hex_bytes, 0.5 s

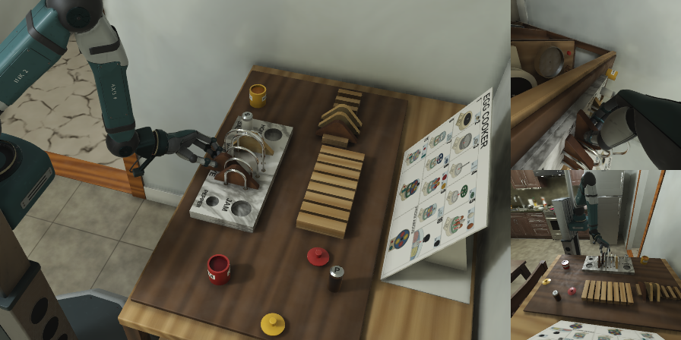R -106 995 956, 84 44 -31, 33 5 94, 9, tips 15 35 125, 21 59 126, 4 59 125. Base. Camera 1066, 0 73 68, 100 0 0

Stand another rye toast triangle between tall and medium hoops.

8038007EF800800800DB07F37828187FD85780B7FF84F80C800800800
